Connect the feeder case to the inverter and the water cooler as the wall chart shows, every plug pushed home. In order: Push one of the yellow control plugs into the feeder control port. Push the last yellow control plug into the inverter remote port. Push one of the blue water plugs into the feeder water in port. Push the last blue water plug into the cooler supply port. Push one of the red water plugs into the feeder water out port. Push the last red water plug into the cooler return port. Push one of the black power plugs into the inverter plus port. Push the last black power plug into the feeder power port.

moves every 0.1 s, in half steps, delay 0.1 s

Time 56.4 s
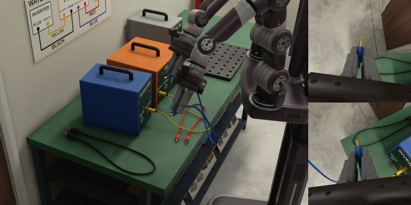C534 R515699595456579457430500571014e595622656 L516696526459580455426500567014e595614575

R516476619502520501500 L485486556499510502500
R517478620503520499500 L487486557499510502500
R520482618503518499500 L488486562501512503500
R521486617503516499500 L491488582499516504500
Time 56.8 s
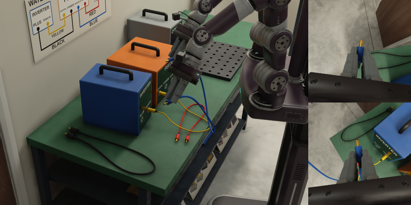C534 R518694622450578464442500581014e606617666 L512693539455579458431500573014e598614577

R523488617503516499500 L493490604498522506500
R526492619501516498500e548488526 L500492615497524507500
R528496619501516496500e544488519 L507496620497524507500
R528498619503516497500e538490512 L509498621497524507500
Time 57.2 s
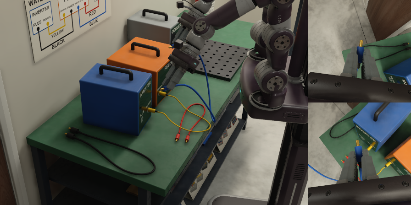C534 R523692643447578468450501586014e616615672 L511691559446575462442499581014e603613580

R530500616503514497500e533492508 L509502619500524506500
R530502616503514497500e525492503 L508500616500524506500e504500501
R528502615503514497500 L508500616497526507500e500506504
R528502615503514497500 L508500616497524507500
